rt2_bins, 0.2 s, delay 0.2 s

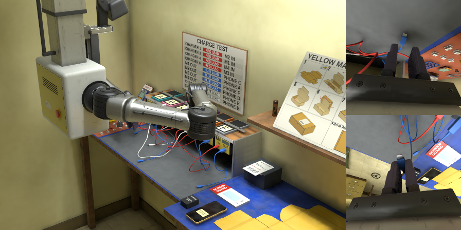R 423 -294 1037, -4 -3 -100, 65 -76 0, 11. L 409 216 878, 32 11 -94, -33 95 0, 23. Camera -680 -1661 1854, 54 75 -39, 81 -58 0

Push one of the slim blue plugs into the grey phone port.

0 137 125 124 126 128 84 255 128 128 128 128 128 128 193
